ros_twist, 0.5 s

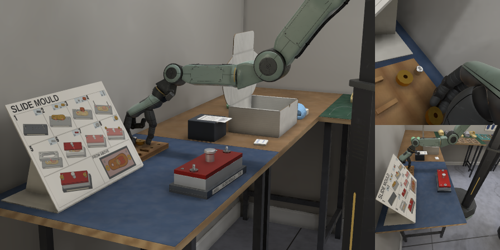R 571 474 38, 1 1 -100, 51 86 2, 33, tips 19 28 149, 31 81 150, 8 79 150, -14 48 80. Base. Camera -1151 1148 545, 87 -43 -24, -45 -89 0

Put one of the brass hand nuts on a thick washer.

twist: {linear: {x: 0.000, y: 0.000, z: 0.000}, angular: {x: 0.00, y: 0.00, z: 0.00}}
gripper: {position: 0.010}
thumb: {thumb_x: 0.000, thumb_y: 0.004, thumb_z: 0.000}
index: {index_x: 0.000, index_y: -0.015, index_z: 0.000}
middle: {middle_x: 0.000, middle_y: -0.004, middle_z: -0.001}
ring: {ring_x: 0.000, ring_y: 0.000, ring_z: 0.000}
cmd_vel: {linear: {x: 0.000, y: 0.000}, angular: {z: 0.000}}
